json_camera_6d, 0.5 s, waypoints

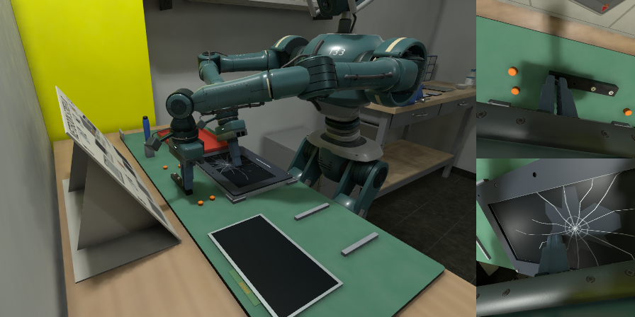R -3 11 834, 21 98 5, -50 7 86, 0. L -131 65 711, -2 91 41, -54 -35 76, 6. Base. Camera 392, 2 -91 -41
{"right": {"position": [-0.003, 0.011, 0.834], "rotation": [-0.839, 0.204, -0.504, -0.502, 0.067, 0.862], "gripper": 0.000}, "left": {"position": [-0.131, 0.065, 0.711], "rotation": [-0.840, 0.211, -0.501, -0.543, -0.353, 0.762], "gripper": 0.006}, "base": [0.000, 0.000, 0.000]}

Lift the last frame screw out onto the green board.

{"right": {"position": [-0.004, 0.017, 0.837], "rotation": [-0.839, 0.205, -0.504, -0.503, 0.062, 0.862], "gripper": 0.000}, "left": {"position": [-0.131, 0.066, 0.712], "rotation": [-0.840, 0.212, -0.499, -0.542, -0.353, 0.762], "gripper": 0.022}, "base": [0.000, 0.000, 0.000]}
